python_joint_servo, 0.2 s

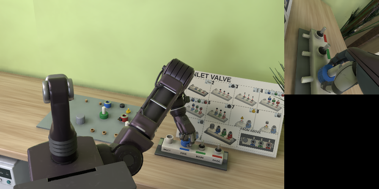R joints -34 136 -22 91 129 -73 157, 295 -509 63, 1 0 -100, -97 -23 -1, 32, tips 13 16 104, 20 62 106, 5 60 105, -9 35 47, -18 35 43. Torso joints 659. Base. Camera -581 62 877, 79 -33 -51, -36 -93 5
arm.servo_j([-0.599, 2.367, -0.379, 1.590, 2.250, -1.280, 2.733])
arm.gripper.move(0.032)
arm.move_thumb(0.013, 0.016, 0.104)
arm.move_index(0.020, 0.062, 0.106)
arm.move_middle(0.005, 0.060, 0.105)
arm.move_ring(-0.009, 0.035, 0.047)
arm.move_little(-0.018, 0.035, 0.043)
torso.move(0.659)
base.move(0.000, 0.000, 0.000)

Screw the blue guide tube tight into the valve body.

arm.servo_j([-0.572, 2.380, -0.388, 1.648, 2.168, -1.224, 2.691])
arm.gripper.move(0.034)
arm.move_thumb(0.013, 0.014, 0.104)
arm.move_index(0.020, 0.064, 0.106)
arm.move_middle(0.005, 0.062, 0.105)
base.move(0.000, 0.000, 0.001)
